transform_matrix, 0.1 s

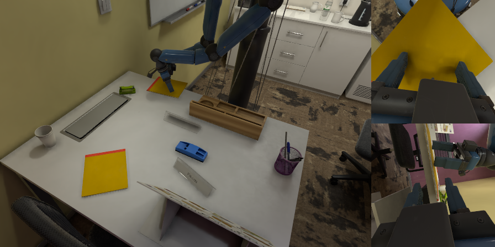R 385 -233 318, 58 81 0, 0 0 100, 45. L 455 -84 337, -31 10 -94, 31 95 0, 94. Base. Camera 1038 981 1144, -41 -61 -68, -85 53 3
right matrix: -0.815 -0.003 0.580 0.385 0.580 0.001 0.815 -0.233 -0.003 1.000 0.001 0.318; gripper: 0.045
left matrix: -0.898 0.309 -0.313 0.455 0.292 0.951 0.100 -0.084 0.328 -0.002 -0.945 0.337; gripper: 0.094
base: 0.000 0.000 0.000

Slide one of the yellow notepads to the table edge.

right matrix: -0.815 0.000 0.580 0.386 0.580 0.001 0.815 -0.233 -0.001 1.000 -0.001 0.317
left matrix: -0.870 0.383 -0.311 0.450 0.359 0.924 0.134 -0.081 0.339 0.005 -0.941 0.327
